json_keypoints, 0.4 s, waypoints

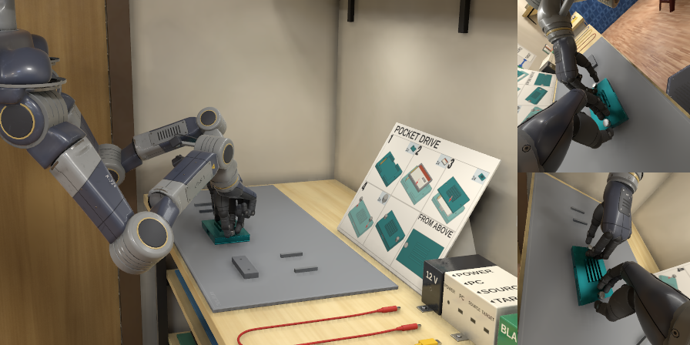R 500 -13 40, 0 -1 -100, 64 77 -1, 21, tips 15 29 124, 24 65 125, 6 65 125, -10 41 61, -22 40 55. L 500 109 41, 0 1 -100, -3 100 1, 23, tips 15 -28 125, 24 -66 126, 7 -65 125, -10 -41 60, -22 -40 55. Base. Camera 110 -1536 575, 28 93 -25, 96 -29 0
{"right": {"points": [500.9, -10.8, 159.7, 487.2, -28.4, 40.0, 513.4, 3.4, 39.4], "thumb": [14.7, 28.6, 124.2], "index": [23.9, 64.6, 125.2], "middle": [6.2, 64.9, 125.4], "ring": [-10.1, 40.7, 60.5], "little": [-21.7, 40.2, 54.7]}, "left": {"points": [499.8, 108.2, 160.7, 499.3, 130.4, 40.9, 500.5, 87.8, 40.5], "thumb": [15.1, -28.1, 124.7], "index": [23.7, -66.2, 125.8], "middle": [6.6, -65.4, 125.2], "ring": [-10.0, -40.6, 59.9], "little": [-21.7, -40.1, 55.0]}, "base": [0.0, 0.0, 0.000]}

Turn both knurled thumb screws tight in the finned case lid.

{"right": {"points": [502.7, -12.7, 159.5, 506.1, -34.1, 39.7, 497.6, 7.1, 39.4], "thumb": [14.8, 28.5, 124.2], "index": [23.9, 64.9, 125.2], "middle": [6.2, 65.9, 125.6], "ring": [-10.0, 40.4, 64.1], "little": [-20.5, 38.5, 58.3]}, "left": {"points": [500.8, 107.3, 160.6, 483.4, 120.4, 40.7, 517.1, 94.7, 40.5], "thumb": [15.3, -27.7, 124.7], "index": [23.6, -65.1, 125.8], "middle": [6.6, -65.9, 125.2], "ring": [-9.9, -40.2, 64.4], "little": [-20.6, -38.9, 58.7]}, "base": [0.1, 0.0, 0.000]}
